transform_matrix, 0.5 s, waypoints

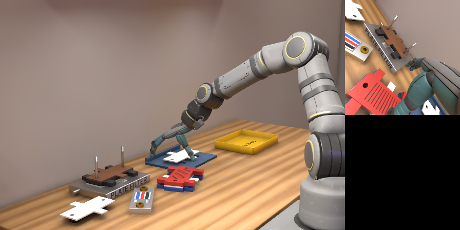R 555 -86 877, 0 0 -100, 96 29 0, 81, tips 13 -24 96, 18 102 96, 3 103 97. Base. Camera -313 1111 1337, 57 -79 -22, -81 -59 0
matrix: -0.288 0.958 -0.002 0.555 0.958 0.288 -0.001 -0.086 0.000 -0.002 -1.000 0.877; gripper: 0.081; thumb: 0.013 -0.024 0.096; index: 0.018 0.102 0.096; middle: 0.003 0.103 0.097
base: 0.000 0.000 0.000

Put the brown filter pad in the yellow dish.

matrix: -0.122 0.992 0.016 0.642 0.992 0.122 -0.036 0.000 -0.037 0.012 -0.999 0.942; thumb: 0.012 -0.027 0.094; index: 0.018 0.105 0.094; middle: 0.003 0.106 0.095
